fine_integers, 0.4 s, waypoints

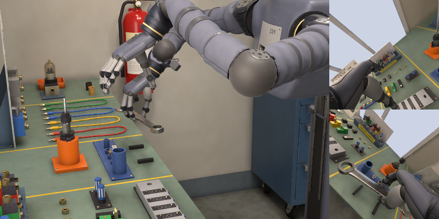R 455 -217 139, 2 0 -100, 97 25 2, 20, tips 16 29 124, 24 64 125, 6 64 125, -10 43 56, -22 42 51. L 541 117 334, 0 0 -100, -100 0 0, 96, tips 15 12 123, 21 -106 124, 4 -106 125, -13 -107 122, -28 -104 102. Base. Camera 775 1385 697, -23 -92 -31, -97 25 -2
45529,-21686,13926,19095,24752,204,2039,1560,2870,12399,2371,6403,12519,636,6415,12480,-1019,4338,5575,-2219,4165,5069,54112,11676,33373,-22213,22213,6,9600,1509,1200,12308,2107,-10567,12423,400,-10621,12529,-1252,-10689,12155,-2813,-10439,10221,0,0,0

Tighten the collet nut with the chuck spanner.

50430,-14762,17475,16052,26697,364,550,1625,4449,11906,2277,5689,12331,555,5751,12268,-1047,4276,5599,-2171,4171,5102,54164,11722,33366,-22214,22215,-2,9600,1509,1198,12309,2107,-10567,12423,400,-10621,12529,-1252,-10689,12155,-2813,-10439,10221,-5,0,-1
